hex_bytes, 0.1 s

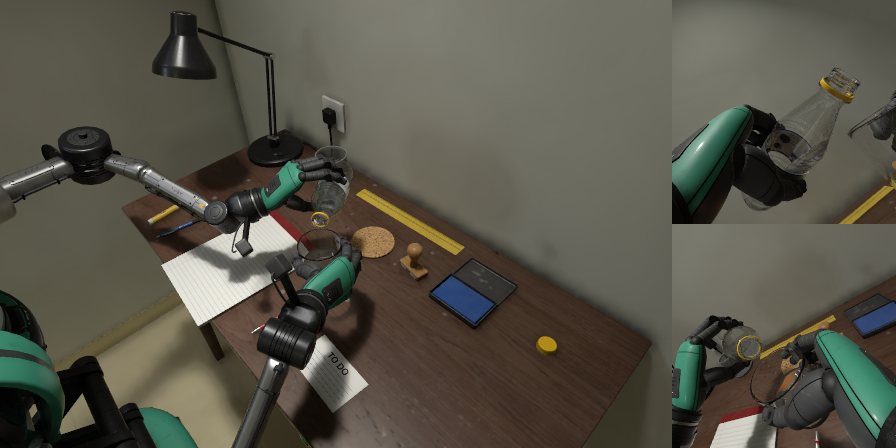R -72 542 525, -33 32 89, 94 0 35, 68, tips 15 8 125, 21 91 126, 4 92 125, -13 92 121, -28 91 108. L -42 508 653, 88 41 25, -40 91 -8, 51, tips 18 -11 125, 21 -76 125, 4 -79 125, -12 -78 121, -28 -88 110. Camera 688, -5 67 74, 100 8 0

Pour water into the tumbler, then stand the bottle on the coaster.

8008008008008008007128008008008008008008008008008008008008008008007D581A8237AE83B7869E9800800800800800800800800800800800800800800800
